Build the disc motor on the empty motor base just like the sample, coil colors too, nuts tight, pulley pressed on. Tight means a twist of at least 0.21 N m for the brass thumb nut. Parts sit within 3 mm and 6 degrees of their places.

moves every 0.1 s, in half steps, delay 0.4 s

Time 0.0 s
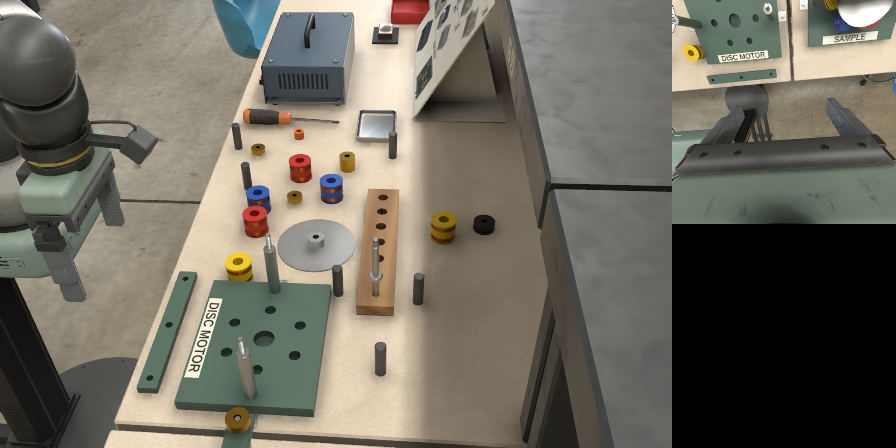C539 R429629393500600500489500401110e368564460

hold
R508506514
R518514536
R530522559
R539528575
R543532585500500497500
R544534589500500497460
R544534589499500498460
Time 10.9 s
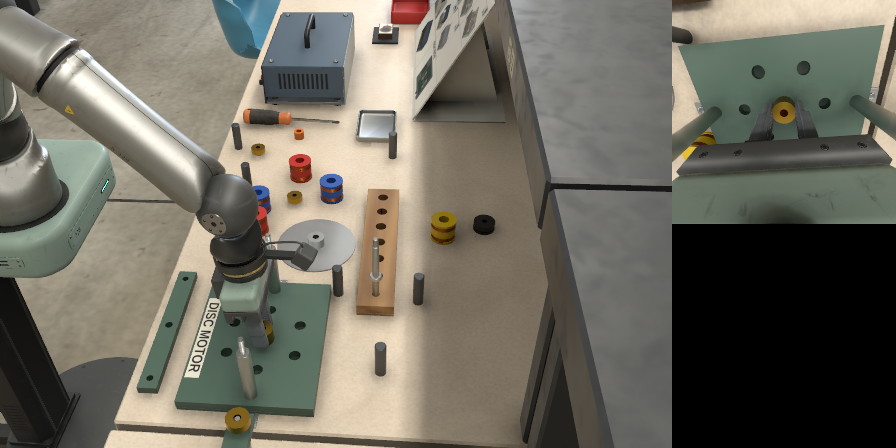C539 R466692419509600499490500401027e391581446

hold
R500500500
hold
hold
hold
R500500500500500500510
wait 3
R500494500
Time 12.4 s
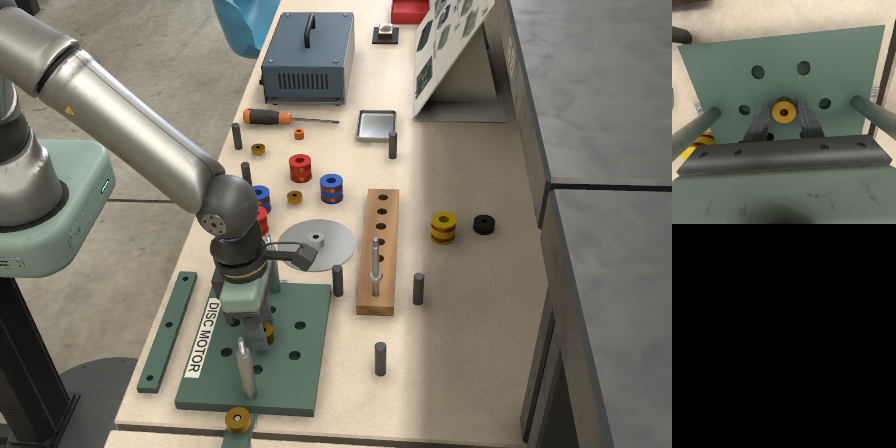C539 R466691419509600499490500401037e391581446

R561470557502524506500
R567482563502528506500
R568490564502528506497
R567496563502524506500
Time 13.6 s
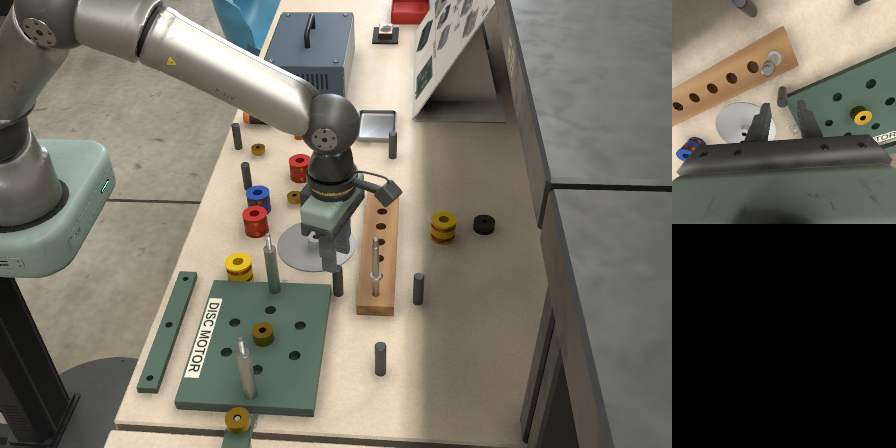C539 R493680444500600500456500410034e411585460

R500530503
R500544503e509516489
R501542502
R500532500
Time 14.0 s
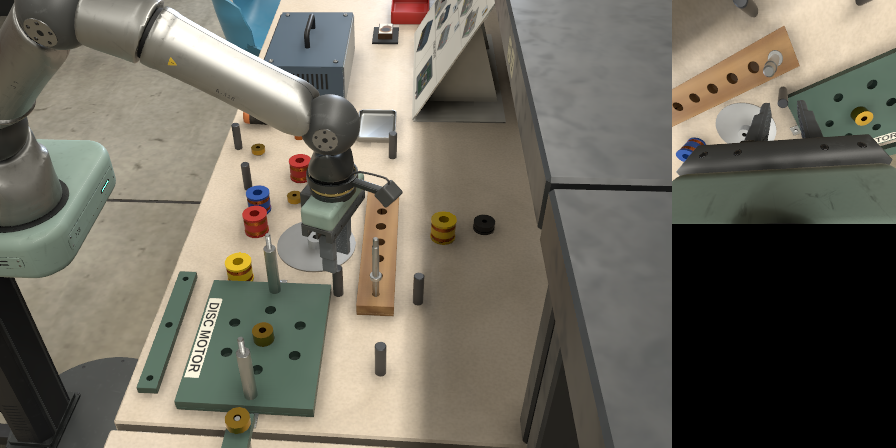C539 R493680444500600500456500410034e411586460

hold
R497504500
R498500501500500500466
R500500500
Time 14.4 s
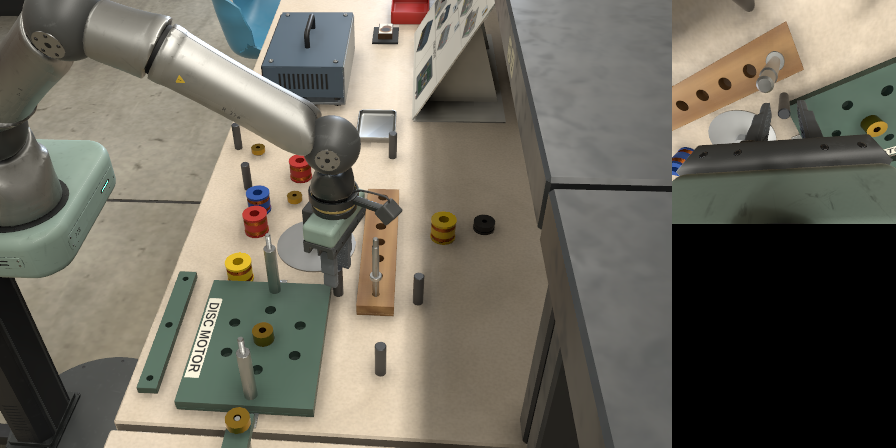C539 R493688444500600500456500410034e413589459

hold
hold
hold
hold
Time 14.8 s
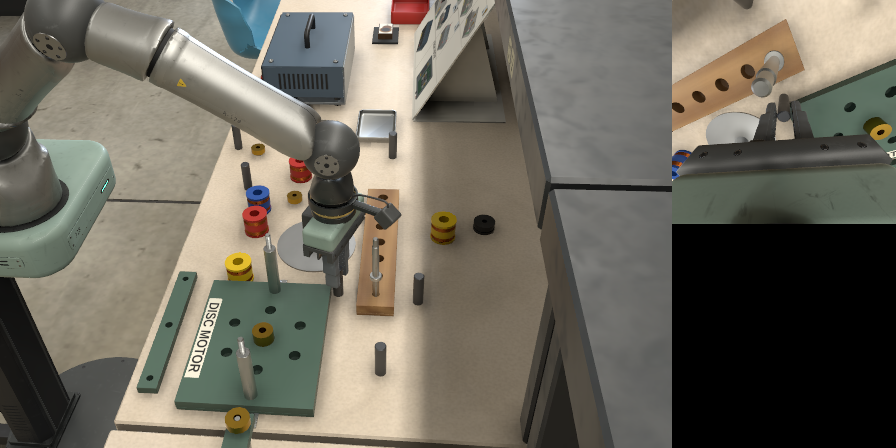C539 R492690444500600500456500410015e413589458

R499484498
R497466495
R488456484
R478458469
R463472448
R453486435
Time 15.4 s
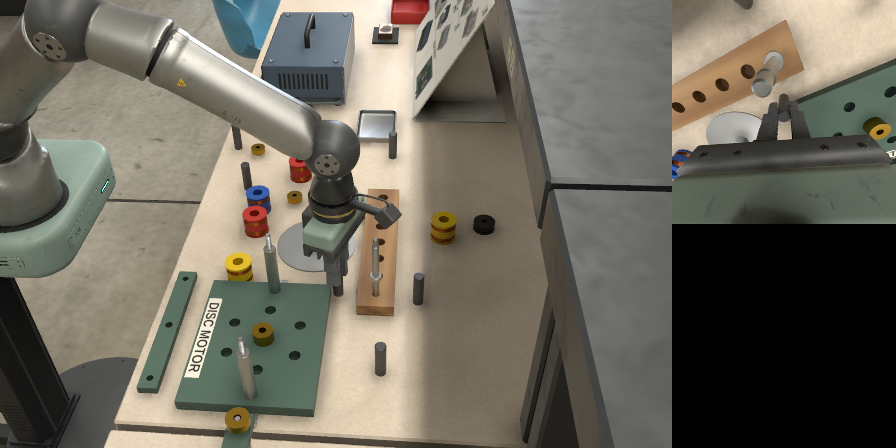C539 R492688444500600500456500410015e413589458

R453500435
R460508445
R473516463
R485518479
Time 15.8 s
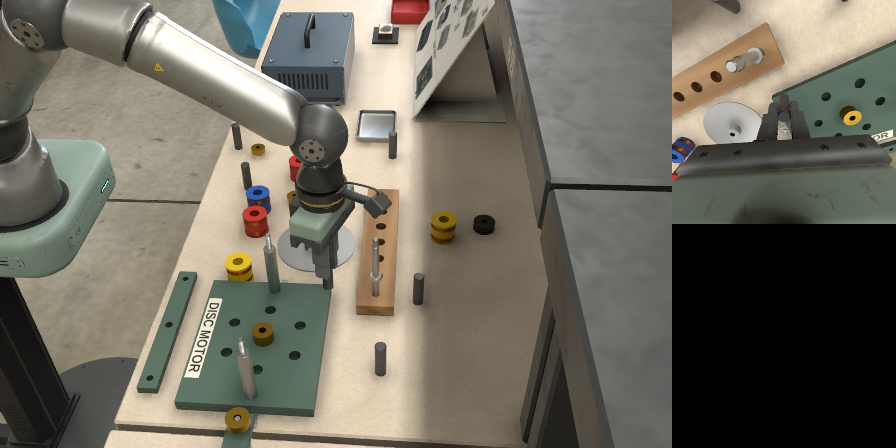C539 R487680437500600500456500410015e407584457

R495512494
hold
R500500500
hold
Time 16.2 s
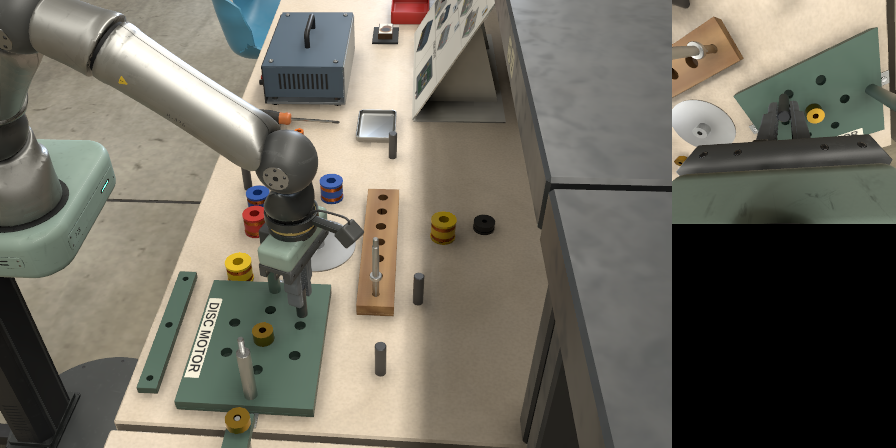C539 R479682425500600500456500410015e402583453

hold
R500504500
R500508500
R500510500
R500508500
R500508500
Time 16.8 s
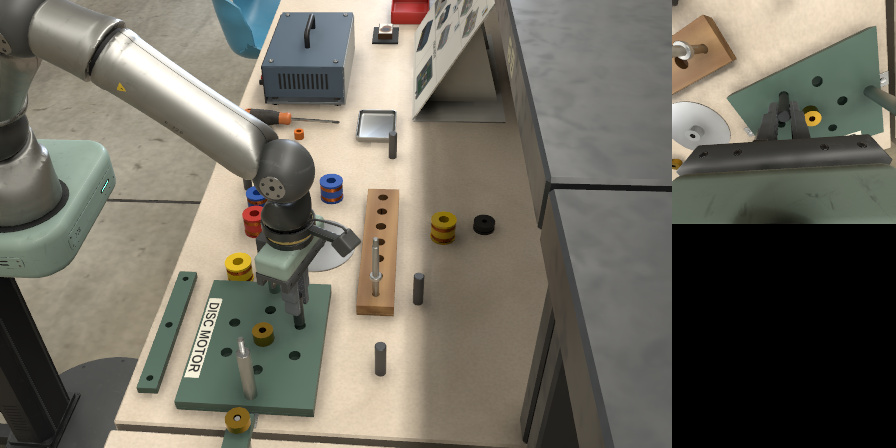C539 R478683424500600500456500410015e402584452

R500508500
R500508500
R500508500
R500510500
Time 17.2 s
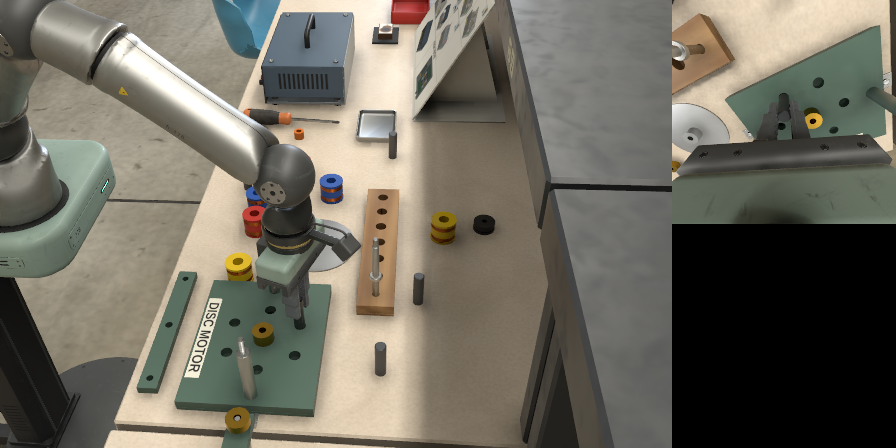C539 R478685424500600500456500410015e403585452

R500508500
R500504500
hold
hold
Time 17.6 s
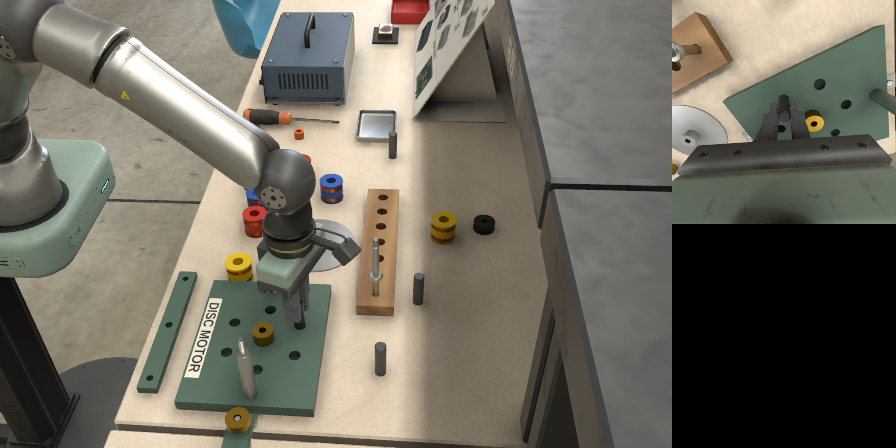C539 R478687424500600500456500410015e403585451

R500500500
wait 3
R500500500500500500510
R500500500500500500508
hold
hold
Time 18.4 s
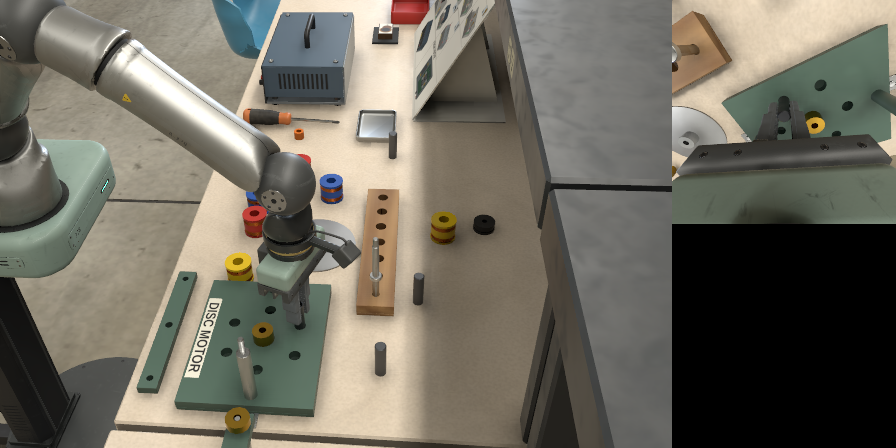C539 R478688424500600500456500410015e404586451

R500494500
R500478500
R500460500
R503448500
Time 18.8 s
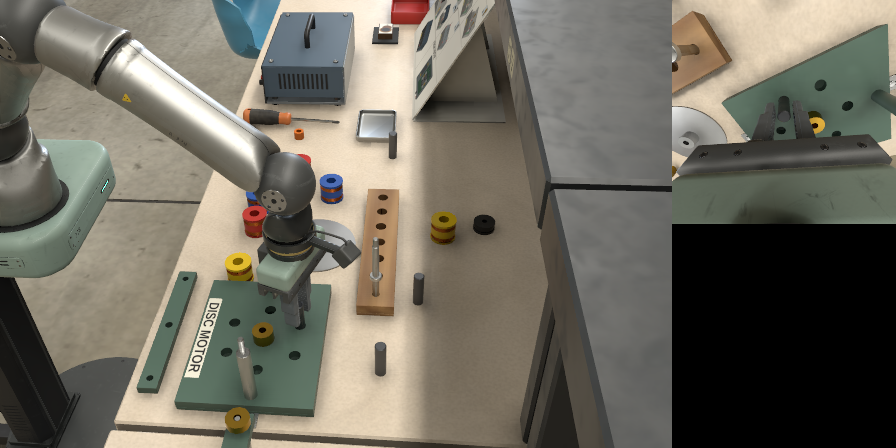C539 R478688425500600500456500410023e404586451

R507436503
R517424507499500498500
R533418511
R552428517499500498500
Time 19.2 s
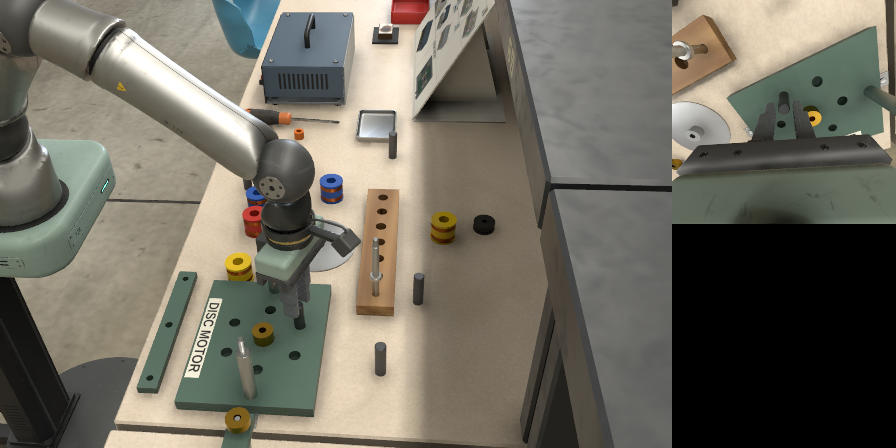C539 R478682424500600500456500410023e402584452

R570446521499500496511
R583464527499500496500
R590482529498500497500
R594500531497500495500
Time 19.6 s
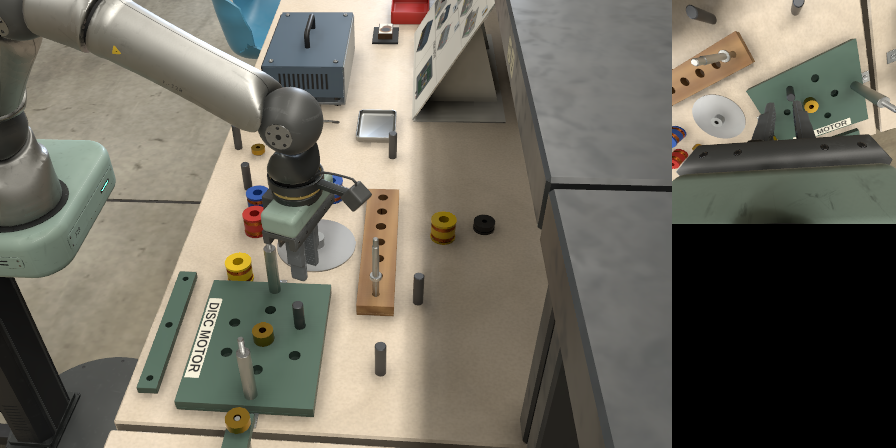C539 R484665426501600499456500410023e401580456

R593514530
R582534525497500495500
R570554521
R550570515499500496500
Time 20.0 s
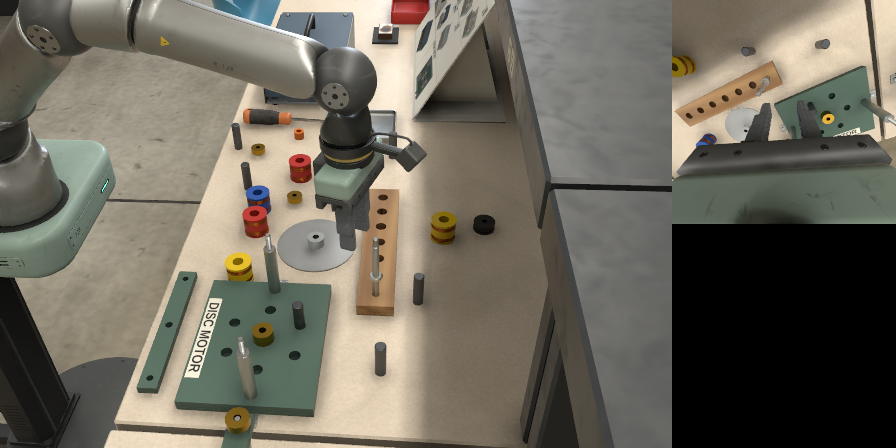C539 R502658432504600498456500410034e412587459

R533578508499500496500
R515566504
R505544504
R500520500
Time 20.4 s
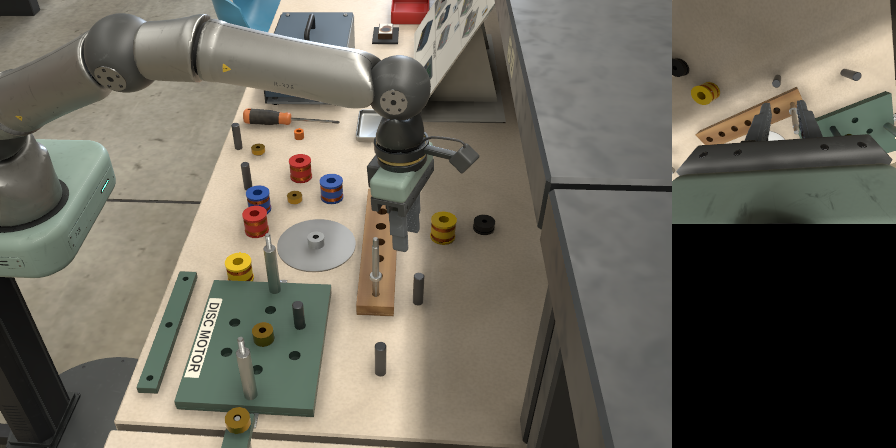C539 R519667438507600497456500410034e427603463

hold
hold
hold
R504522499e504516492
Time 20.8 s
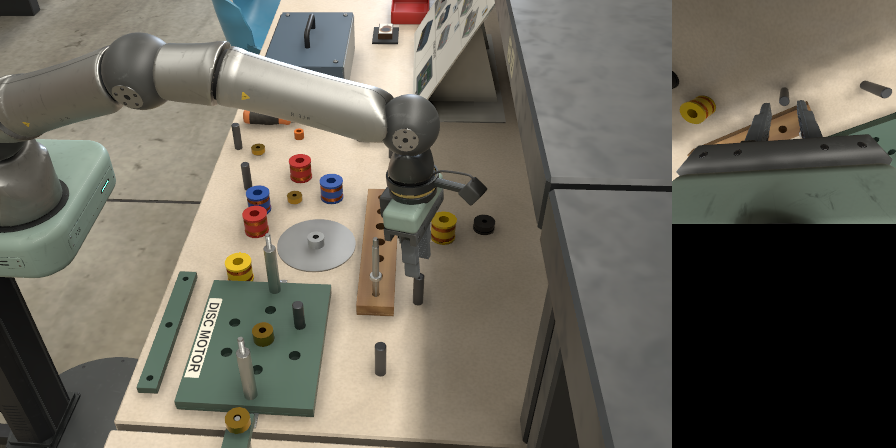C539 R522679439508600496456500410034e430609463

R508544497
R505548497
R503534500
R501520502
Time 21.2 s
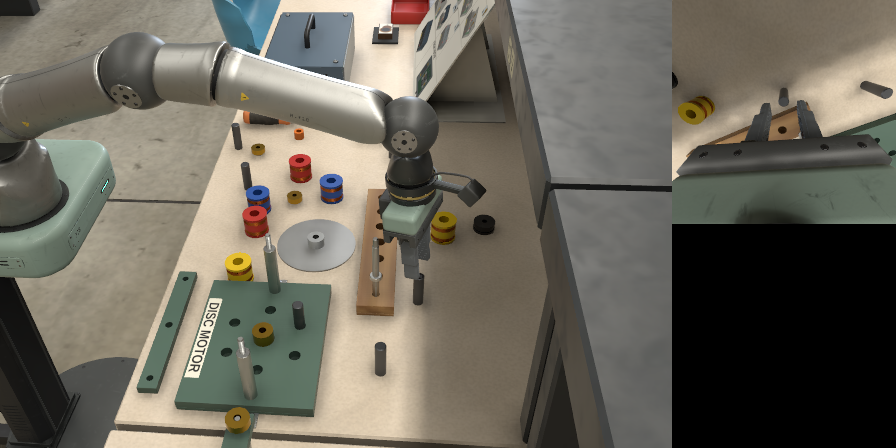C539 R522680439508600496456500410034e430609463

hold
hold
R500498500500500500466
hold
